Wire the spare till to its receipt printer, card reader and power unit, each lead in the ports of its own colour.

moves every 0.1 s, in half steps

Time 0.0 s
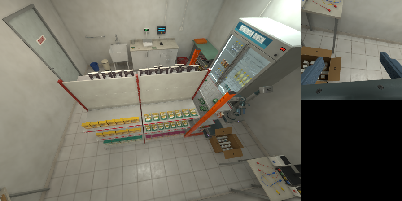C554 R864846434498561420407470480110e830880522

hold
R497488499500502500500
R492468496497506499500
R487440492497510499500
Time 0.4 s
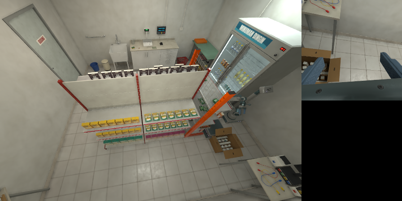C554 R863842434496560420406470482110e830878522

R482416489496514499500
R477394486493518498500
R473378488491524499500
R469368489491528499500
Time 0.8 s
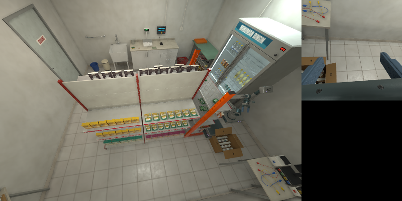C554 R858821432486557419404471496110e837862520

R470364491489532499500
R494498502499500498500
hold
hold
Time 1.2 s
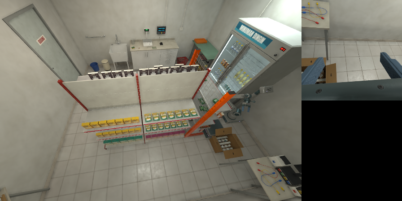C554 R858821432487557419404471495110e837861520

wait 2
R497502509500504500500
R497500518499506498500
R500496527501508496500
R505492528501508496500
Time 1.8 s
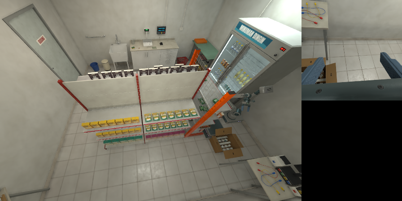C554 R858821435485557419404473499110e839861522

R505484530501510496500
R510476530501512496500
R517464528499514496500
R522452524497514497500
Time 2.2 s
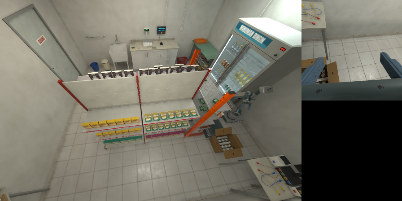C554 R860816441480558421403476506110e844857526

R527438519494514496500
R531426511494514496500
R537410499493516498500e548430474
R539398490491516499500e549422457
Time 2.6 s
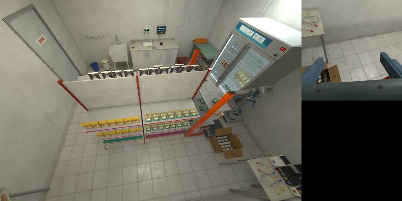C554 R866802443474555421404479517110e854845525

R540392481487518500500e552420447
R538390475487518500500e563422446
R536388468486520502500e570422442
R528386464484522503500e580426441
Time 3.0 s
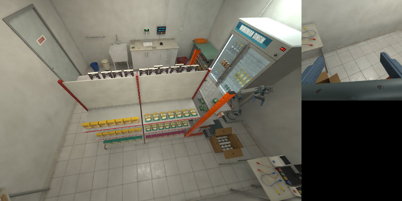C554 R874780439464549421407481530110e866830514

R517384463482526502500e590430442
R507384468480532502500e599436437
R488386476477540501500e602444432
R471392488477546501500e600452426
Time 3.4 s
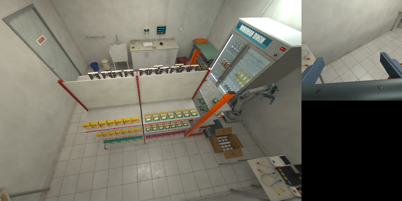C554 R876757432447539425415485551110e885817501

R456412508477546501500e584466435
R452432522479544500500e564478446
R452454534483540499500
R460464538487534500500
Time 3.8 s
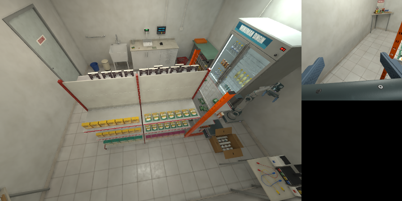C554 R867743436427531439434495575110e899811489

R468476538489528499500
R475482533491522499500
R484490522494514500500
hold
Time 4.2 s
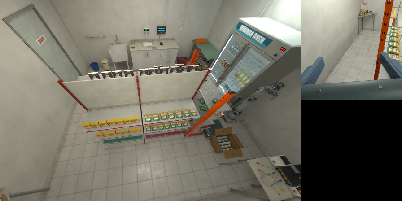C554 R862740442419528449447500585110e903810484

hold
hold
R499500498
R492498509500506500500
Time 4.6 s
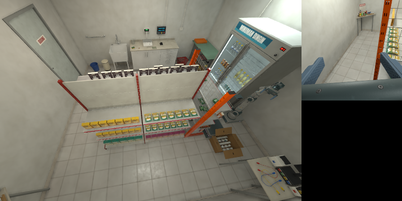C554 R862739442418527449447500585110e903810485

R479498528501516502500
R468496550501530502500
R457494575499544503500
R455492596499556504500
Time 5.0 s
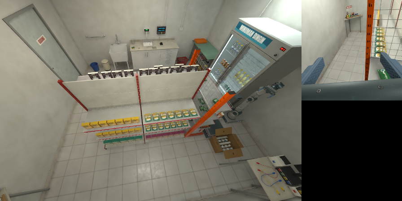C554 R856739451410526465464500593110e904810485

R458490618501566504500
R469490638501572504500
R486490641501574504500
R504490644502574506500
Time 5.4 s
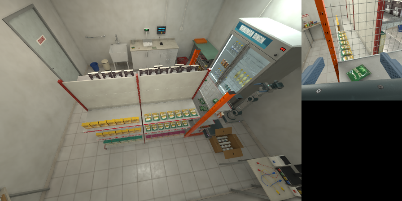C554 R850737477403524510510499599110e907810484

R522490642501574504500
R541492636501574504500
R557492627501574504500
R566492613501568504500
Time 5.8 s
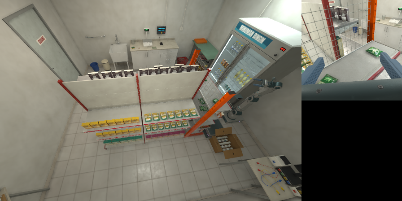C554 R857735504420521556557499582110e908810484

R565494592501558504500
R556496564501546502500
R546496546501536502500
R530498528500524500500
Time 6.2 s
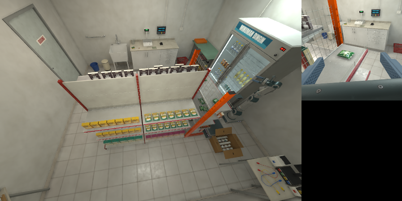C554 R868734520443520580581500558110e909810483

R514498512
hold
hold
hold
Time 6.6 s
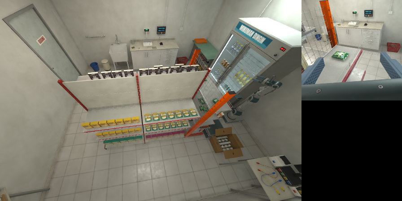C554 R870734521447520583584500554110e909810482

B499500500
B492500499
B480500498
B464500497
